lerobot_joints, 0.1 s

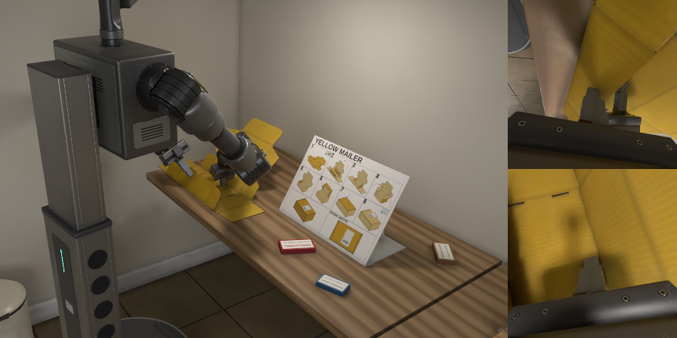R joints 42 6 -66 73 -46 -39 37, 526 76 18, 27 46 -85, 95 -25 17, 0. L joints 60 48 -107 117 -17 -29 32, 415 148 66, 30 -53 -79, 93 -1 36, 0. Torso joints 806. Base. Camera -686 -1290 887, 65 64 -41, 71 -70 3
{"right_j1.pos": 42.5, "right_j2.pos": 5.7, "right_j3.pos": -66.3, "right_j4.pos": 72.7, "right_j5.pos": -45.5, "right_j6.pos": -38.6, "right_j7.pos": 37.1, "right_grip.pos": 0, "left_j1.pos": 59.7, "left_j2.pos": 48.0, "left_j3.pos": -107.2, "left_j4.pos": 117.3, "left_j5.pos": -17.4, "left_j6.pos": -28.9, "left_j7.pos": 32.2, "left_grip.pos": 0, "t1.pos": 806.4, "forward.pos": 0.0, "left.pos": 0.0, "turn_left.pos": 0.0}

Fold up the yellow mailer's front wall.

{"right_j1.pos": 42.3, "right_j2.pos": 5.0, "right_j3.pos": -67.0, "right_j4.pos": 70.2, "right_j5.pos": -44.7, "right_j6.pos": -37.9, "right_j7.pos": 35.9, "right_grip.pos": 0, "left_j1.pos": 59.6, "left_j2.pos": 52.3, "left_j3.pos": -109.7, "left_j4.pos": 123.8, "left_j5.pos": -17.4, "left_j6.pos": -34.9, "left_j7.pos": 15.2, "left_grip.pos": 0, "t1.pos": 805.5, "forward.pos": -0.1, "left.pos": 0.0, "turn_left.pos": 0.0}
